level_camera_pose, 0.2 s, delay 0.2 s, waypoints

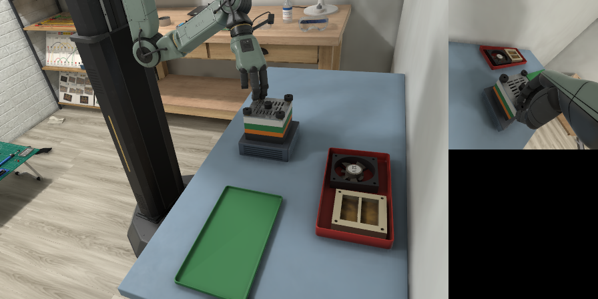R 43 473 904, 0 100 0, 13 0 -99, 15, tips 18 39 148, 31 74 149, 7 72 149, -13 52 67. Camera 623, -7 60 80, 99 12 0
R511618476500600500513500401015t500500500i500500500m500500500r500500500

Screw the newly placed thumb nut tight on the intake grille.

R511618476500600501507501400000t504517495i498491497m500495498
